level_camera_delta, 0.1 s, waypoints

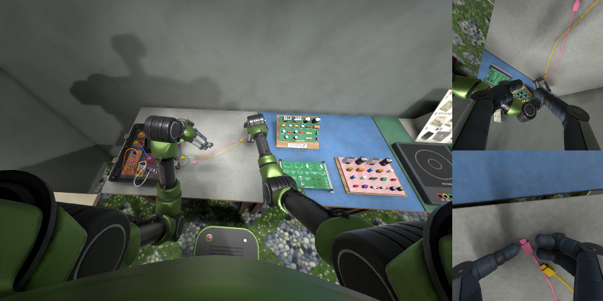R 146 802 585, 0 100 1, -6 1 -100, 22, tips 0 -20 129, 12 19 130, -12 19 131. L -87 551 382, 58 80 13, -46 19 86, 27, tips 0 20 146, 12 -16 146, -12 -31 146. Base. Camera 802, 0 85 52, 100 0 0

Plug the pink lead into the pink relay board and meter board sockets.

R500502499500501500499t500502500i500497500m500498500 L499500500500500500499t500500501i500500500m500500500 B500500500
